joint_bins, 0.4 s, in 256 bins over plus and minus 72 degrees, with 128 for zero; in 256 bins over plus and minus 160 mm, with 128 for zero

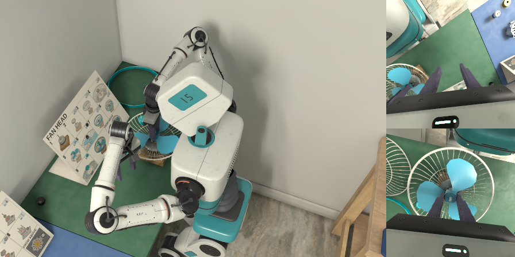R joints 138 32 -112 125 127 -74 78, 308 -104 147, 1 0 -100, -4 100 0, 39. L joints 121 46 -80 119 -54 106 -123, 308 171 233, 0 0 -100, 41 91 0, 59. Torso joints 302. Base. Camera -165 918 1622, 17 -59 -79, -94 -34 5

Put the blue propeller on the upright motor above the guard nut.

128 128 128 128 128 128 128 104 128 128 128 128 128 128 128 118 128 128 128 128
